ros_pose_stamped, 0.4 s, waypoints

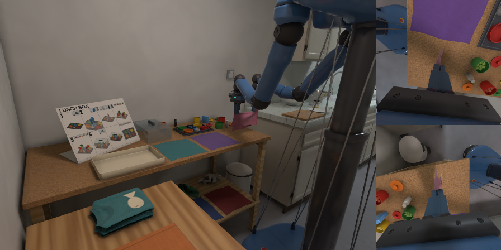R 573 -74 173, 0 0 -100, -98 -18 0, 2. L 539 104 172, 0 0 -100, 98 18 0, 2. Base. Camera -663 997 516, 88 -38 -29, -39 -92 2
right_pose: {position: {x: 0.5734, y: -0.0738, z: 0.1732}, orientation: {x: -0.768, y: 0.641, z: 0.000, w: 0.000}}
right_gripper: {position: 0.0022}
left_pose: {position: {x: 0.5392, y: 0.1041, z: 0.1719}, orientation: {x: 0.640, y: 0.768, z: 0.000, w: 0.002}}
left_gripper: {position: 0.0020}
base: {forward: 0.0000, left: 0.0000, turn_left: 0.000}

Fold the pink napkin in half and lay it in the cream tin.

right_pose: {position: {x: 0.5734, y: -0.0738, z: 0.1772}, orientation: {x: -0.764, y: 0.645, z: 0.002, w: 0.002}}
right_gripper: {position: 0.0054}
left_pose: {position: {x: 0.5400, y: 0.1059, z: 0.1759}, orientation: {x: 0.646, y: 0.763, z: 0.000, w: 0.001}}
left_gripper: {position: 0.0000}
